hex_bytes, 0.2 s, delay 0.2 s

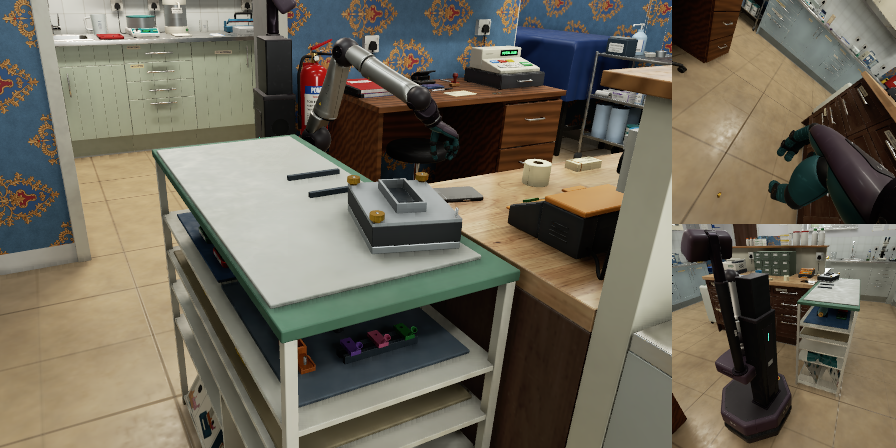R 375 559 1899, 0 100 0, 94 0 34, 36, tips 16 21 124, 24 72 126, 7 72 125, -10 40 66, -22 39 60. Base. Camera 1294, 1 40 92, 100 -2 0

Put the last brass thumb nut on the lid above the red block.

7FB7F78E18008008009FD800800800800800800800800800800800800800800800800800800
